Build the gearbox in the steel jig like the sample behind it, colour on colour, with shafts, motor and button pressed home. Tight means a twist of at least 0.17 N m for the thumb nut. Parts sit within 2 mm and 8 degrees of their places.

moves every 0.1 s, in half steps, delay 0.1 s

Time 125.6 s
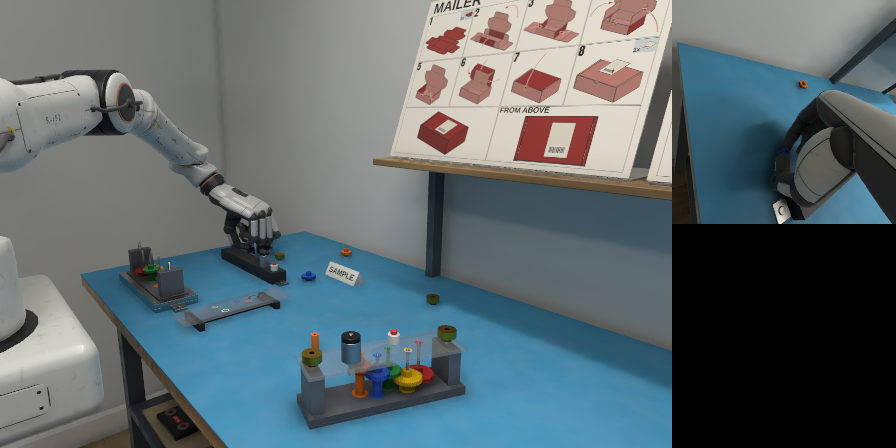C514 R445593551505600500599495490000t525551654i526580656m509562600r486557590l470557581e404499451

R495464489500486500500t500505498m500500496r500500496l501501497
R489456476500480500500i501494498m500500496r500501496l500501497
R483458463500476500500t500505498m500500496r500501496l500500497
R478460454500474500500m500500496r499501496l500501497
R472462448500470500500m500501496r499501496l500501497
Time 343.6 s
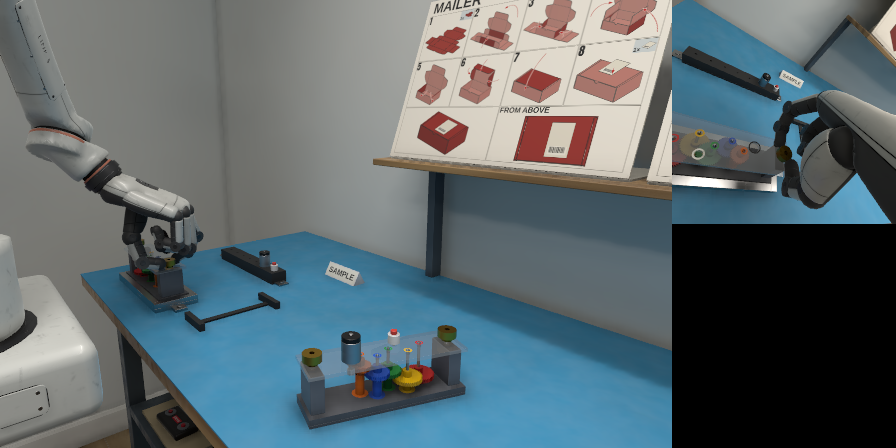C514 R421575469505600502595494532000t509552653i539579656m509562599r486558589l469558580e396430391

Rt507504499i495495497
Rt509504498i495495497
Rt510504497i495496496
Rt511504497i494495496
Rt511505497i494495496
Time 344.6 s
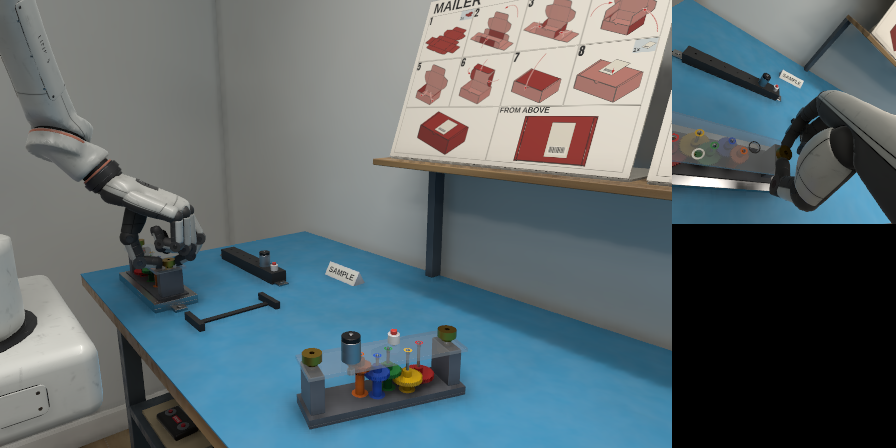C514 R421575469505600502595494532007t524546654i526585656m509562599r486558589l469558580e396430391

Rt500495500i499506500
hold
hold
hold
hold
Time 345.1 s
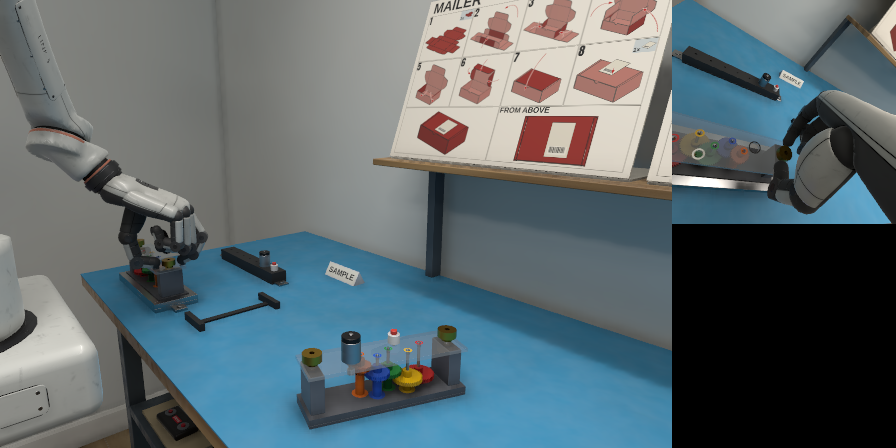C514 R420575469505600502595494532015t524540654i525591657m509562599r486558589l469558580e396430391

hold
Rt500501500i499501500m500500504r500500502l500499501
Rm500499506r500498504l501498504
Rm500500503r500499504l501498504
Rt501506501i501495500m500500503r499500503
Rt501505501
Rt500504500i500495500r500500501
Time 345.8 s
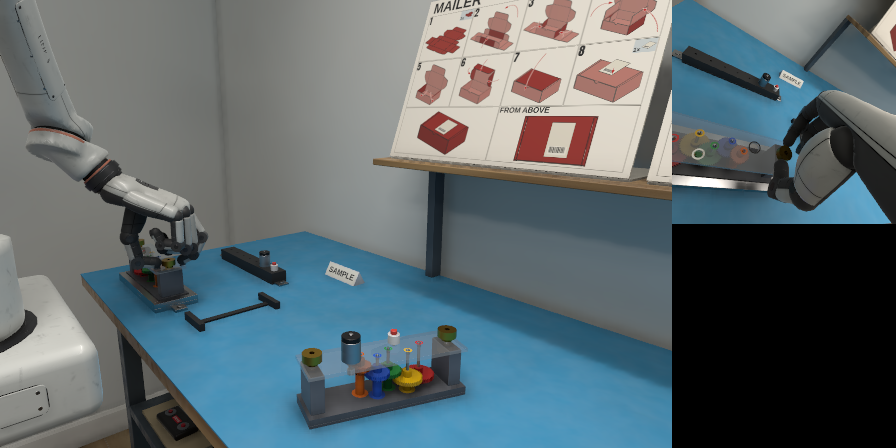C514 R420575469505600502595494532010t524544655i525589657m509562605r486557593l470555584e396430391

Rt500497500i500495500
Rt500499499i500499499m499500500
Rt501502498i501497498m500500497r500501498l500500498
Rt501506498i501495497m500499495r500500496l501500496
Rt501506498i501494497r500500496l501501496
Rt500507498i501493497m500500495r500500496l501501496
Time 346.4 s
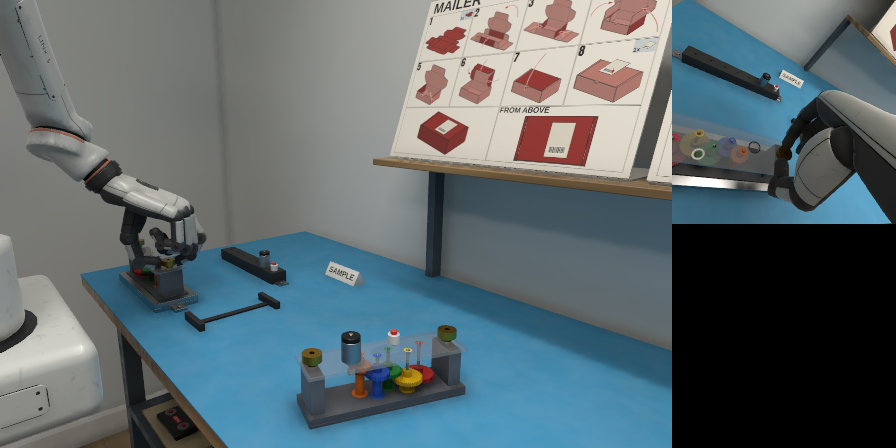C514 R421575469505600502595494532008t525545654i525586656m509562603r486557592l470555583e396430391

Rm500500495r500500496l501501496
Rm500500496r500500496
Rm500500496r500501496l500501497
Rm500500496r499501496l500501497
Rm500500496r499501496l500501497
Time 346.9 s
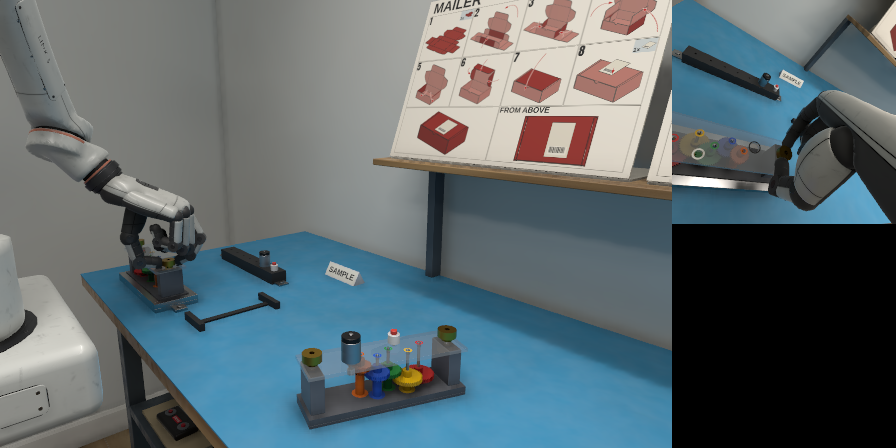C514 R421575469505600502595494532006t524545654i525585656m509561596r486557585l470557577e396430391

Rm500501496r499501497l500501497
hold
Rm500502498r500502498l500501498
hold
hold
Rm500501499r499502499
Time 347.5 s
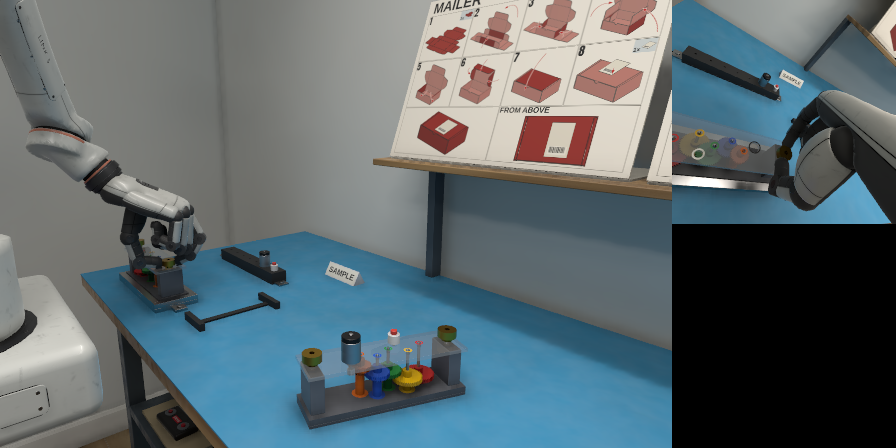C514 R421575469505600502595494532008t524545654i525585656m509564589r486561579l469559572e396430391

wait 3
Rt501503498i501497498m500500502r500499501l500500501
Rt500496500i500504500m500499503r500499503l500499502
Rt498495500i502505500m500499504r500499504l501499503
Rt493497500i507503500m500500504l501499503
Rt487502500i512498500m500500503r500500503
Rt485507500i513494500m500500502l501500502
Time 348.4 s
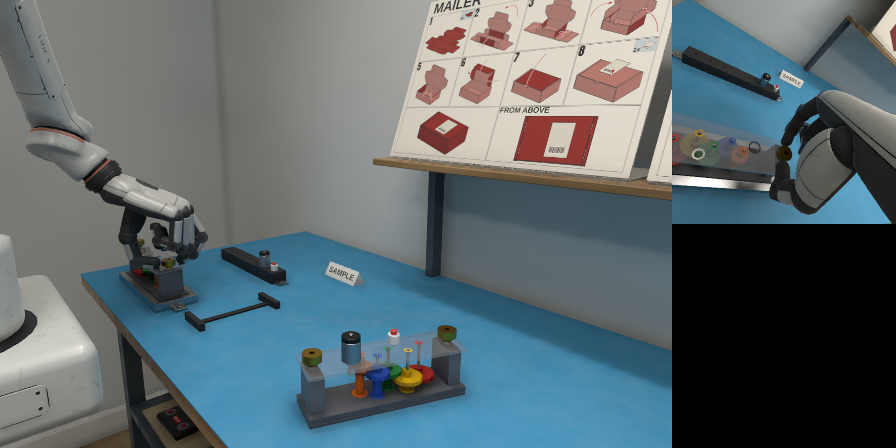C514 R420575469505600502595494532014t520541654i531589656m509564594r485560584l469558575e396430391

Rt490508500i508493500m500500502r500500502
Rt498508499i501493499m500500502l501500502
Rt505509499i496491498r500499501
Rt508509498i494490497m500500501r500499501
Rt508506499i495493497m500500501
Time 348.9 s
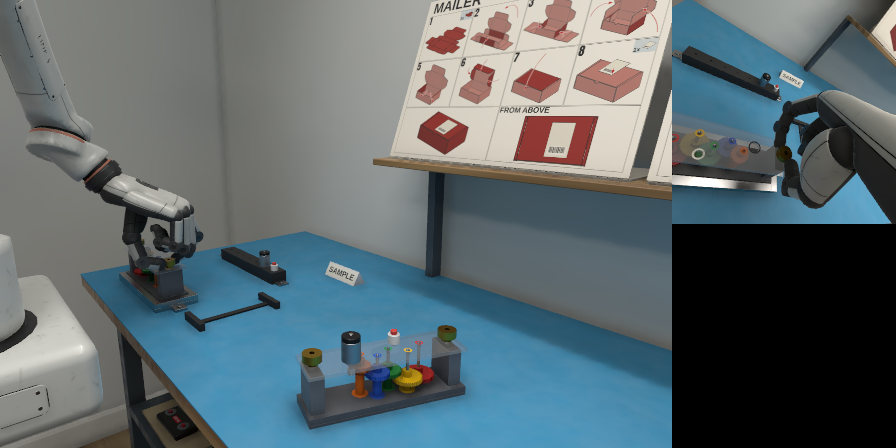C514 R421575469505600502595494532000t510552654i539579656m509563597r486559586l469558578e396430391

Rt508505498r500500501
Rt508504498i494495496m500500501
Rt509504497i494495496l500500501
Rt510505497i493495496
Rt511505497i494494496
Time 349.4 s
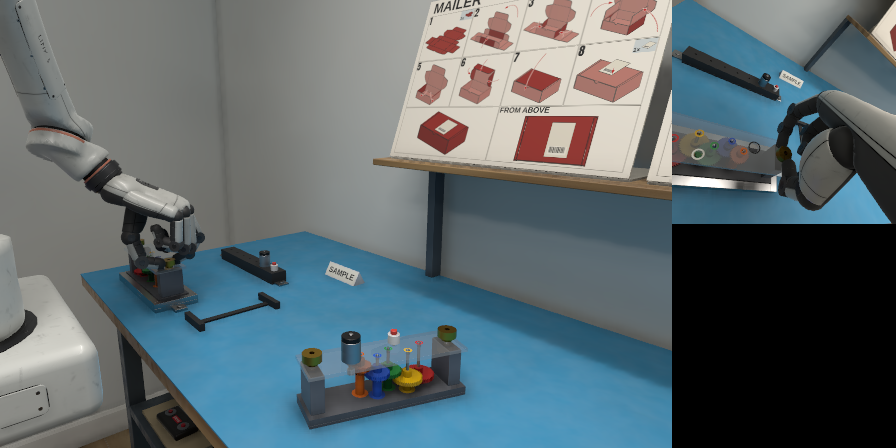C514 R421575469505600502595494532002t513549654i535582656m509563598r486559587l469558579e396430391

Rt511506497i495494496
Rt510508497i496493496
Rt508508496
Rt503499499i497501499r500500501
Rt501496500i499504500m500500501
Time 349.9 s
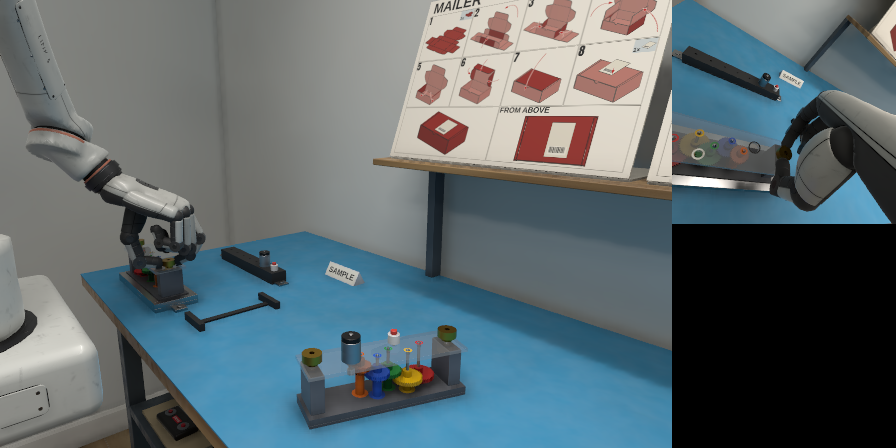C514 R421575469505600502595494532007t523546654i526585656m509563598r486559587l469558579e396430391

Rt500495500i500505500
Rt496497500i505503500
Rt490501500i510499500
Rt486506500i514495500
Rt487507500i510494500
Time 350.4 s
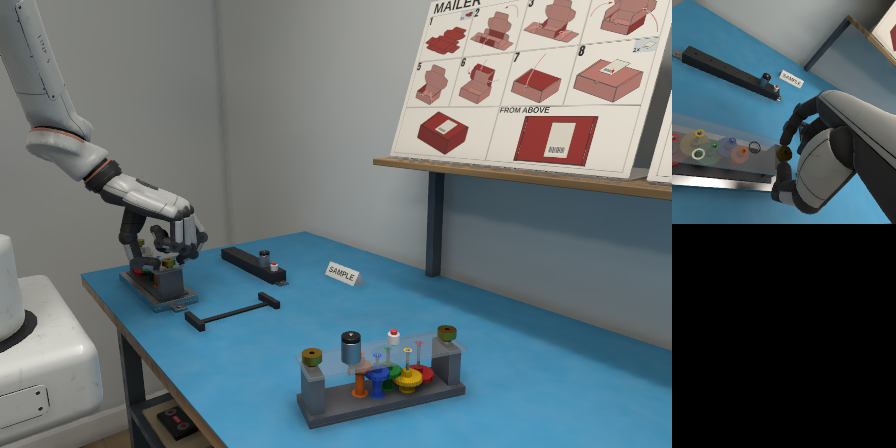C514 R420575469505600502595494532012t516542654i533588656m509563599r486559588l469558579e396430391

Rt495507500i504493499
Rt503508499i498492498
Rt507510498i494490497
Rt508507498
hold
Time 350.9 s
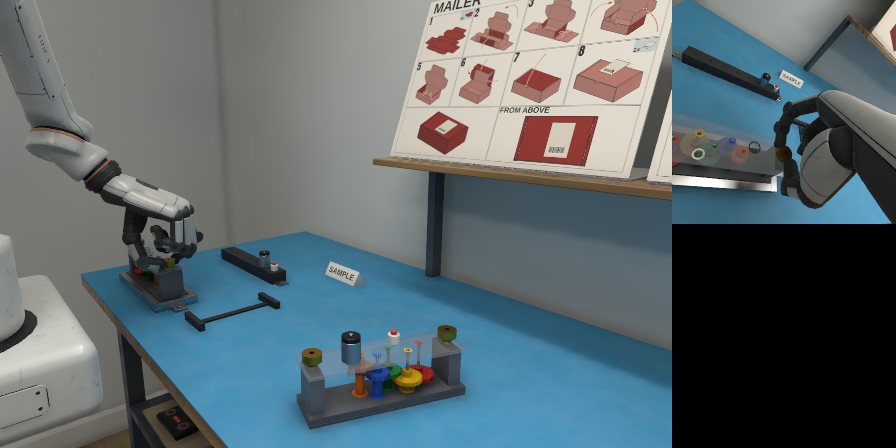C514 R420575469505600502595494532000t510552654i538579656m509563599r486559588l469558579e396430391

Rt508505498i496494496
Rt509505498i495495496
Rt510504497i494495496
Rt511505497i493495496
Rt511506497i493494496
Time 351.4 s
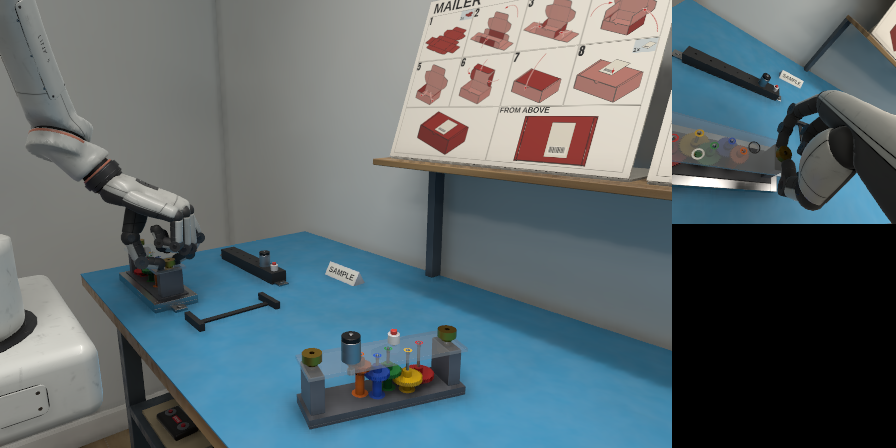C514 R421575469505600502595494532003t514549654i534582656m509563599r486559588l469558579e396430391

Rt511507497i495494496
Rt510508496i497493496
Rt506508496
Rt504504497i499497497
Rt503498499i499503499
